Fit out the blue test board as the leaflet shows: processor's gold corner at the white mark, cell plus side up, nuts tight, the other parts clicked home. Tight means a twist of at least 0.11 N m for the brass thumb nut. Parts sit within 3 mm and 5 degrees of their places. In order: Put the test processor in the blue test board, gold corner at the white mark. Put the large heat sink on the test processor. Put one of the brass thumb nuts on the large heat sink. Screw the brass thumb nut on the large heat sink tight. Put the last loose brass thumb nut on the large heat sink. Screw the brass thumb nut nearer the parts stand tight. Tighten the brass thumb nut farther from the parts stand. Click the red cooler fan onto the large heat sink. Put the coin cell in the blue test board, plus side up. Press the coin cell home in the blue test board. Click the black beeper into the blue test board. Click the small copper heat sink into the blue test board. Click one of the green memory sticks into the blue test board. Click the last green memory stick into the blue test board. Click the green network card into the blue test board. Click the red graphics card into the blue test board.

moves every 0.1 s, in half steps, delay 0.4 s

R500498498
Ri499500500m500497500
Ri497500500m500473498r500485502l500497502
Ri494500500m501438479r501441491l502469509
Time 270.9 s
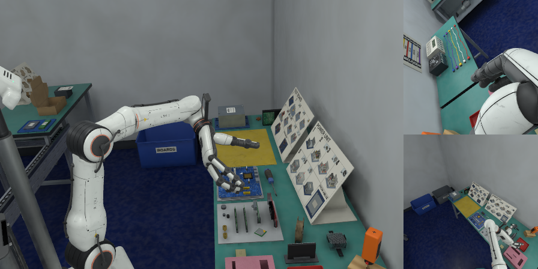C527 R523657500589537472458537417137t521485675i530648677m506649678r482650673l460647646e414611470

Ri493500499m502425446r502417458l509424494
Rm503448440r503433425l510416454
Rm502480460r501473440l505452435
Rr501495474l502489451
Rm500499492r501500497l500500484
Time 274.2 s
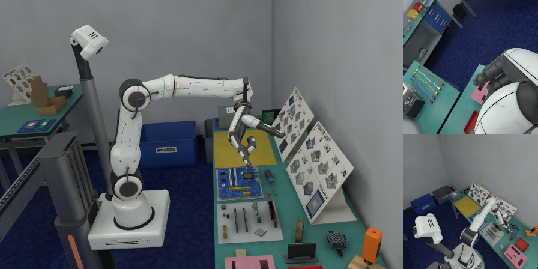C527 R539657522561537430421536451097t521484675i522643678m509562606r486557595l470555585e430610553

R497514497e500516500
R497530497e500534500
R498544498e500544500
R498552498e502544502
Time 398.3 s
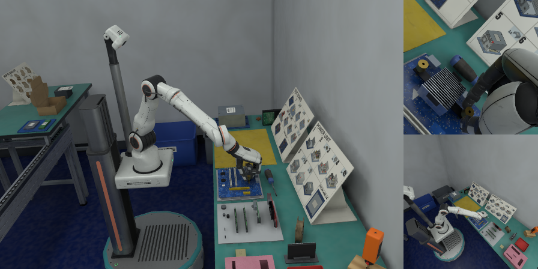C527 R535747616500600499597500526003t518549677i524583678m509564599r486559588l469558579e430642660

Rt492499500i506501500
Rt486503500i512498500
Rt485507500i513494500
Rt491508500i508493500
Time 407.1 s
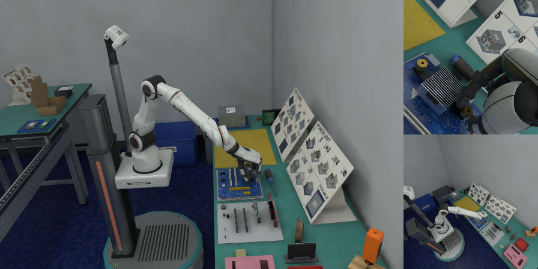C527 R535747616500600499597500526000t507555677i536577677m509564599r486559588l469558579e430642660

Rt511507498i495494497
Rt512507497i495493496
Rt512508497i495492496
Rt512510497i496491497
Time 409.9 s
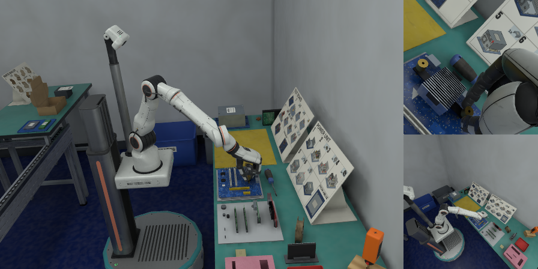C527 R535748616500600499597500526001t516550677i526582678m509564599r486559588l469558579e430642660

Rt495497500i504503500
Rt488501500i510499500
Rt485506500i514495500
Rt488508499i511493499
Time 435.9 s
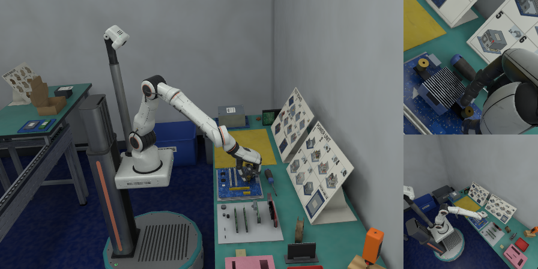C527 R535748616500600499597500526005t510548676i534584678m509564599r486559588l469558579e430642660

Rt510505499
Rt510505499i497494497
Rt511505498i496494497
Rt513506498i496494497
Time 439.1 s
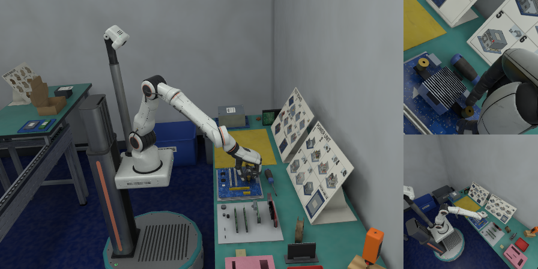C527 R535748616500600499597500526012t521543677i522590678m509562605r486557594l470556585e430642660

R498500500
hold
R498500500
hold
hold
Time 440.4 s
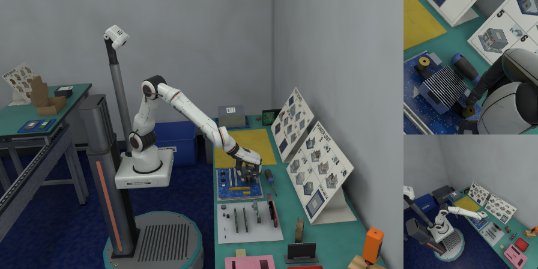C527 R535749616500600499597500526012t521543677i522590678m509562605r486557594l470556585e430642660

hold
hold
Rt500506500i500496500
hold
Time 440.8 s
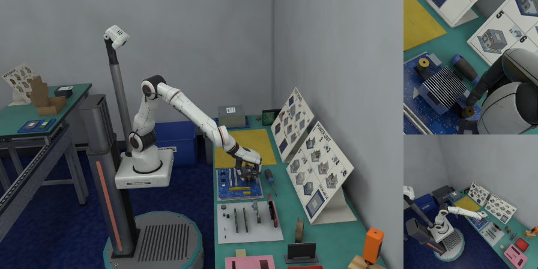C527 R535748616500600499597500526012t521543677i522590678m509562605r486557594l470556585e430642660

Rt500506500i501495500
Rt500505500i501495500
Rt500501499
Rt500504499i500497499l500500499
Rt501508497i501493497m500500496r500501496l500500497
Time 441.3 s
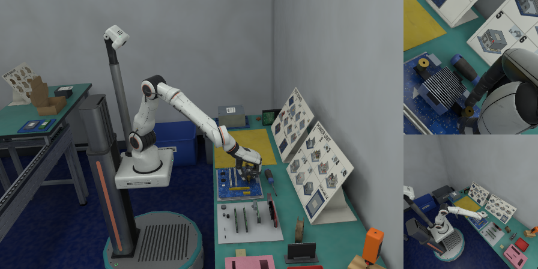C527 R535748616500600499597500526005t521548677i522586678m509562605r486557594l470556585e430642660

Rt501512496i501490496r500500496l501500496
Rm500500495r500500496l501501496
Rt501511497m500500495r500500496l501501496
Rr500500496l501501496
Rm500500496r500501496l500501497
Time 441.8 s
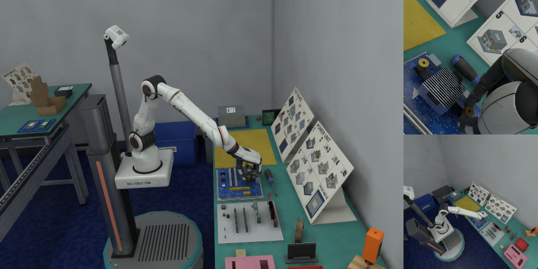C527 R535748616500600499597500526003t521549677i523584678m509562604r486557592l470556584e430642660

Rm500500496r500501496l500501497
hold
Rm500500496r500501496l500501497
hold
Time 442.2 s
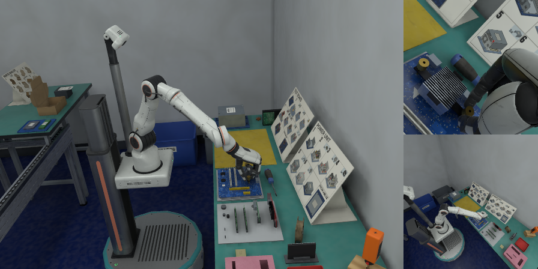C527 R535748616500600499597500526002t521550676i522584678m509562598r486557587l470557578e430642660

Rm500501496r499502498l500501498
hold
Rm500501498r499502499l500501499
hold
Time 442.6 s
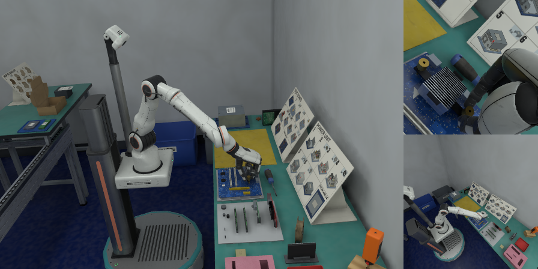C527 R535748616500600499597500526002t521550676i522584678m509563594r486558582l470558575e430642660

hold
R498498500t501506499i501495499
Rt499500500i500499500r500499500
Rt500499500i500501500
Rt500498500i500501500
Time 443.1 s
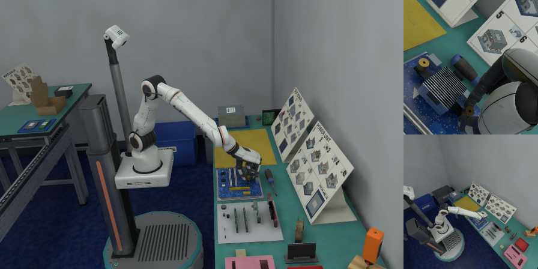C527 R535748616500600499597500526005t521549677i522585678m509564590r486560580l469560572e430642660

Rt500498500i499502500
Rt500498500i499502500
Ri499502499
Rt500498500i500501500m500500503r500499503l500499502
Ri500501500m500497506r501496504l501497507
Rm500498511r500498508l501498504
Rm500500507r500499505l501498507
Ri500501500m500500504r500500504l501499506
Rm499500503r500500503l501499505
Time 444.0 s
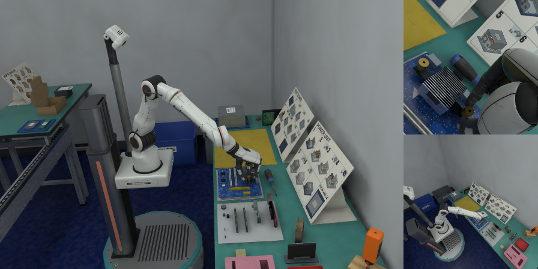C527 R535748616500600499597500526009t521546677i522588678m509564590r486559581l468559573e430642660

Rt500499500r500500503
Rm500500503r500500503l500499501
R498498502500492500500m500500503r500500503
R498498502500476500500m500500503
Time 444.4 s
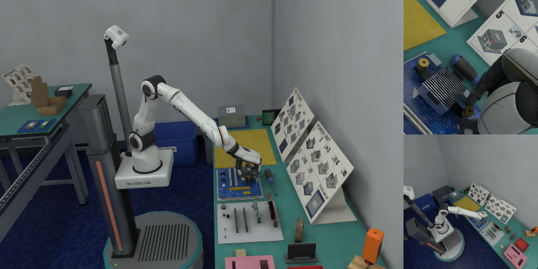C527 R535748616500600499597500526009t521545677i522589678m509562600r486557588l469556582e430642660

R498500500500466500500r500501502
R498500498500464500500
R500498500500464500500
R500498500502464502500
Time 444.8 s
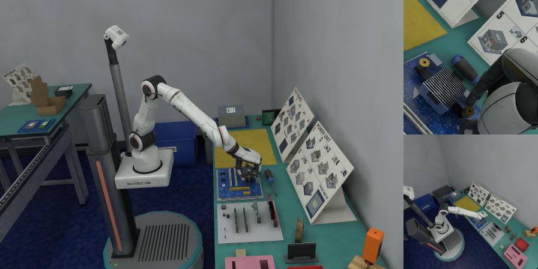C527 R535748616500600499596500528010t521544677i522590678m509561603r486556592l469555584e430642660

R498500500502464502500
R498502500500466502500
R498502502500464502500
R497502505500464502500
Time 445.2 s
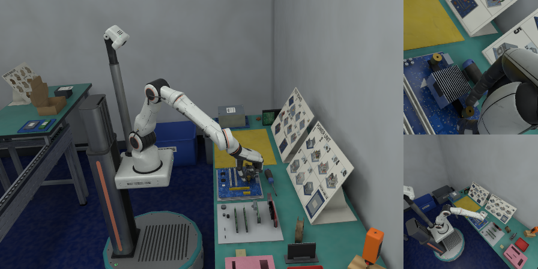C527 R535748616501600499585500553010t521544677i522590678m509561605r486557594l469555584e435646655

R497502505500464502500i499501501
R498500502500464502500
R498498502500502500500i499503501
hold
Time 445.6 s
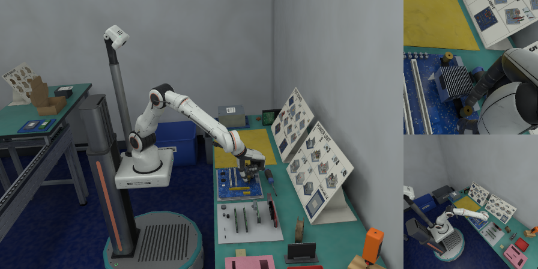C527 R535747615501600499568500573010t521544677i522588677m509561605r486557594l469555584e440651650

hold
Ri499503501
hold
Ri499504500
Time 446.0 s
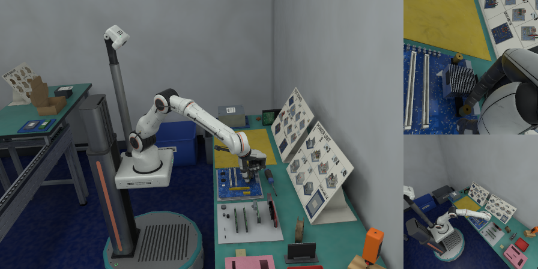C527 R536747615502600499556500583009t521544677i522587678m509561605r486557594l469555584e444654648

R498500502500512500500
R498500502500528500500
R497498503498536500500
R497496503498538498500
R498496502498538498500i500501500
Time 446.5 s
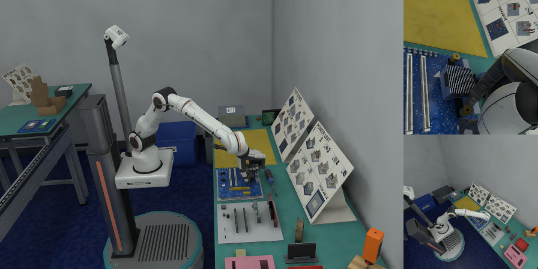C527 R535747615502600499558500581010t521544677i522588678m509561605r486557594l469555584e443654648

R498496500498538498500i500499500
R498498500500528498500
Ri500499500
hold
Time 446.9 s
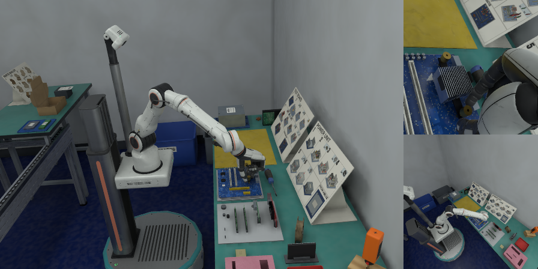C527 R535747615501600499576500565011t521544677i521590678m509562605r486557594l469555584e438649652

hold
Rt501501500i500499500
Rt500505500i500495500
Rt500505500
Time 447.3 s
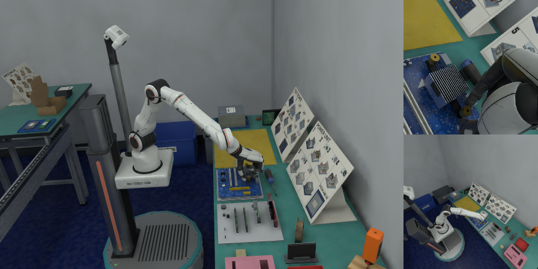C527 R535747615501600499587500549010t521544677i522589678m509562605r486557594l469555584e434645655

Rt500505500i500494500
Rt500505500i500499500
Rt500501500i500498500
Rt501504498i501494498m500500499r500500499
Rt501508497i502490497m500500496r500500496l501501497
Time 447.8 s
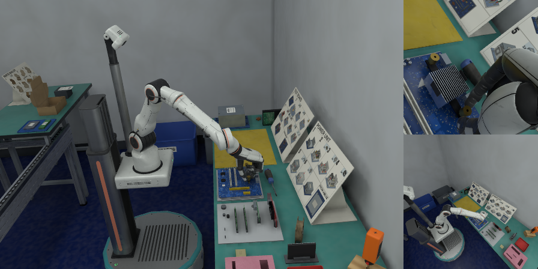C527 R535747615501600499587499549005t521548677i522586678m509561605r486557594l469555584e434645656

Rt501511497i502487496m500499495l502501496
Rm500500495r500500496
Rm500500495r500500496l501501496
Rm500500496r499500496
Rm500500496r499500496l500501497
Rm500500496r500501496l500501497
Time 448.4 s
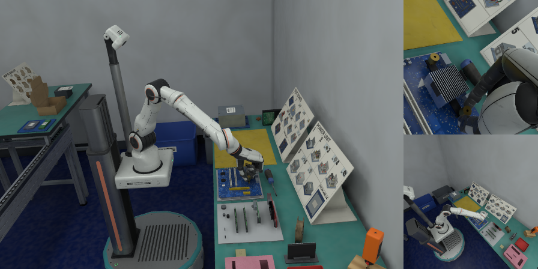C527 R536747615501600499587499549001t521550676i523583678m509561602r486557591l470556581e434645656

Rm500500496r500501496l500501497
Rm500500496r500501496l500501497
hold
Rm500501497r499502498l500501498
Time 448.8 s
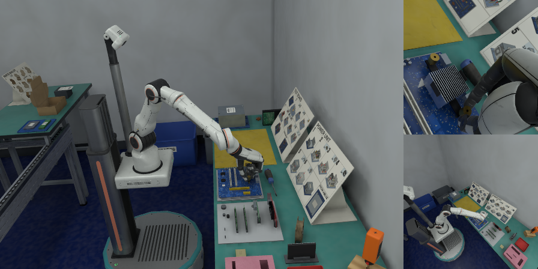C527 R535747615501600499587499549001t521550677i522583678m509562596r486557586l470557577e434645656

hold
hold
R496498501498504500500m500501499r500502499
R498498502498512500500
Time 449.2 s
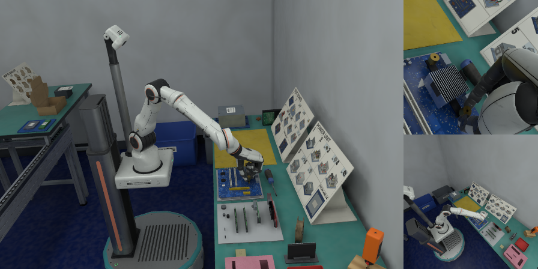C527 R535747615501600499587499549001t521550677i522583678m509562591r486558581l469559573e434645656

R498498502500520500500
R496498501500524500500
R496496501500526498500
R496498501500524498500
R498496500498524500500
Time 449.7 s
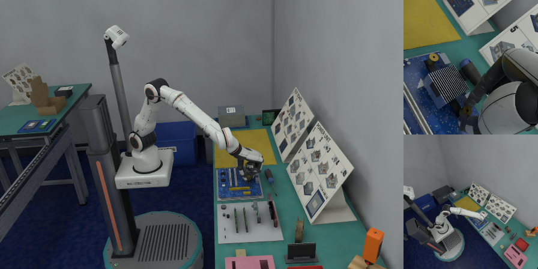C527 R536747615501600498589500546002t521550677i522583678m509564589r486561580l469559572e433645657

R498496500498524500500t505510497
R498496500498524498500
R498496500498522498500
hold
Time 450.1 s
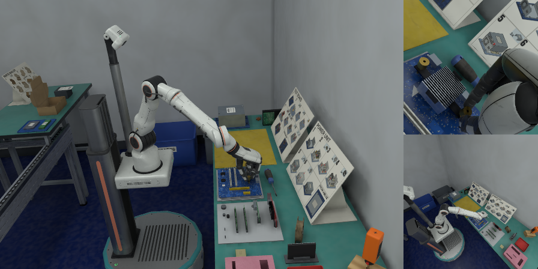C527 R535747615501600499596499528002t519550676i522583678m509564589r486561580l469559572e430642660

R497498503500504500500
hold
hold
R498498500t503507498i501493498
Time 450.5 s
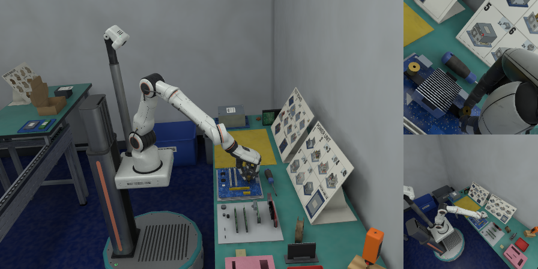C527 R535747615501600498599500511002t519550676i522583678m509564589r486561580l469559572e427640663

Rt501502500i500498500
Rt500499500i500501500
Rt500499500i500501500
Rt500498500i500502500
Rt500498500i499503500
Rt501495500i499505500m500500503r500499502l500499502
Rm500496506r500500505l501496504
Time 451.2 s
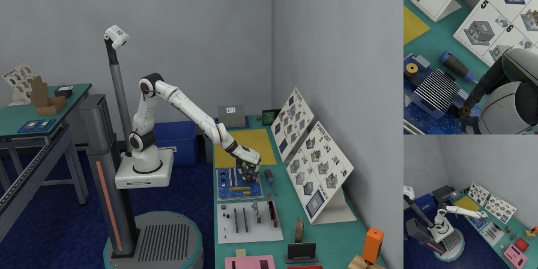C527 R535747615501600498600500509004t519549677i522584679m509564589r486561580l469559572e427640664

Rt502498500m499499507r500498505l501497507
Rm500497507r500495506l501499504
Rt501500500m499501509r500497506l501500503
Ri500499499r500498505l501500502
Rm500502505l500500502
